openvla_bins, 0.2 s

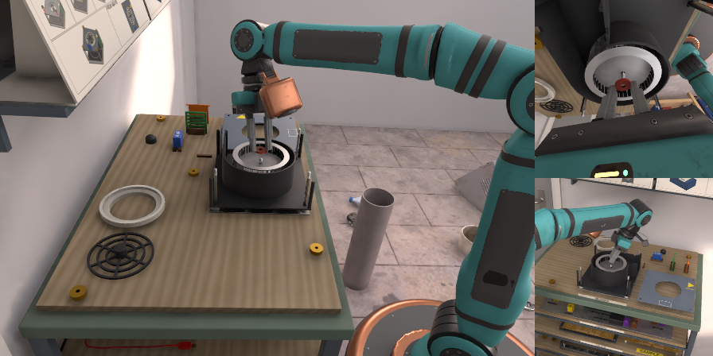R -15 -74 886, 5 98 20, 95 -11 28, 25. Camera 560, 7 -83 -56

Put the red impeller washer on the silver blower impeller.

129 131 128 128 128 128 52
